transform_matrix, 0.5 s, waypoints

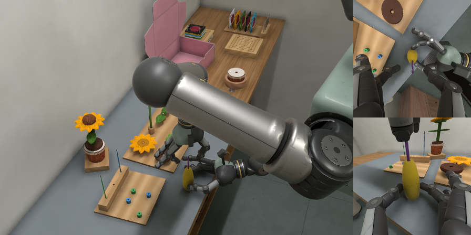R 468 82 34, 74 65 -17, 66 -75 0, 32, tips 0 -27 145, 23 78 145, 0 23 146, -23 78 145. L 473 89 139, 1 -1 -100, -74 -68 0, 50, tips 0 34 144, 23 -94 136, 0 -33 146, -23 -97 134. Base. Camera -27 843 1061, 45 -62 -64, -82 -57 -2
right matrix: 0.127 0.664 0.737 0.468 0.114 -0.747 0.655 0.082 0.985 0.001 -0.170 0.034; gripper: 0.032; thumb: 0.000 -0.027 0.145; index: 0.023 0.078 0.145; middle: 0.000 0.023 0.146; ring: -0.023 0.078 0.145
left matrix: 0.677 -0.735 0.010 0.473 -0.735 -0.678 -0.008 0.089 0.013 -0.002 -1.000 0.139; gripper: 0.050; thumb: 0.000 0.034 0.144; index: 0.023 -0.094 0.136; middle: 0.000 -0.033 0.146; ring: -0.023 -0.097 0.134
base: 0.000 0.000 0.000

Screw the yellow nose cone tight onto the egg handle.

right matrix: 0.126 0.664 0.737 0.449 0.114 -0.747 0.654 0.062 0.986 0.001 -0.169 0.043; gripper: 0.062; thumb: 0.000 -0.040 0.145; index: 0.023 0.098 0.133; middle: 0.000 0.039 0.146; ring: -0.023 0.098 0.133
left matrix: 0.656 -0.726 0.205 0.467 -0.728 -0.681 -0.079 0.114 0.197 -0.097 -0.976 0.198; thumb: 0.000 0.035 0.145; index: 0.023 -0.102 0.129; ring: -0.023 -0.103 0.129
